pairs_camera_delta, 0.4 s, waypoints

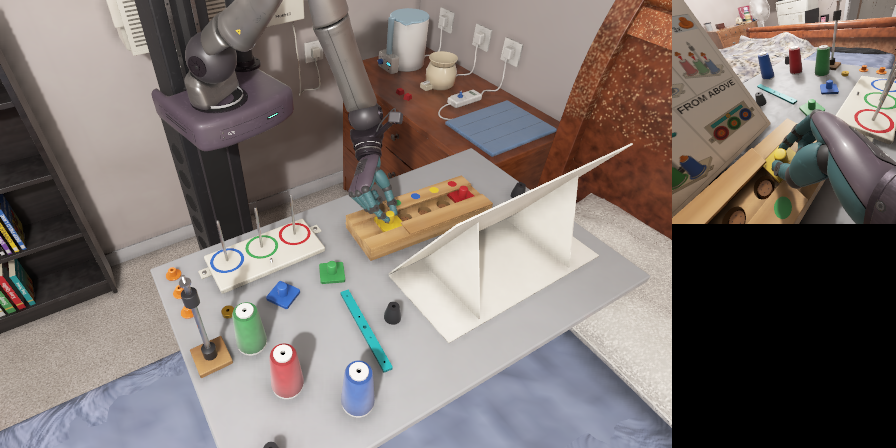R 117 -22 1042, 54 83 15, -63 52 -57, 6, tips 15 32 124, 15 61 125, 7 45 63, -10 42 56, -22 42 51. Base. Camera 754, -1 -73 -68

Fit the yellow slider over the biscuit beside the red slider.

position x=+88 y=-29 z=+32 grip=-6 thumb thumb_x=+1 thumb_y=+18 thumb_z=-5 index index_x=+3 index_y=-16 index_z=-6 middle middle_x=+0 middle_y=+0 middle_z=+0 ring ring_x=+0 ring_y=+0 ring_z=+0 little little_x=+0 little_y=+0 little_z=+0 | base forward=+0 left=+0 turn_left=+0.0
